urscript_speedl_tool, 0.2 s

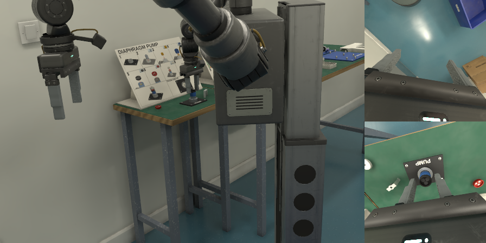R 15 499 1882, 0 100 0, -69 0 -72, 45. L -267 248 874, 0 100 0, -6 0 -100, 110. Base. Camera 563, -2 33 94, 100 7 0

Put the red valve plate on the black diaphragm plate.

speedl(in_tool([0.000, 0.000, 0.000, 0.00, 0.00, 0.00]), a=5) # right
rq_move(151) # right
speedl(in_tool([0.000, 0.000, 0.000, 0.00, 0.00, 0.00]), a=5) # left
rq_move(0) # left
set_base([0.000, 0.000, 0.00])
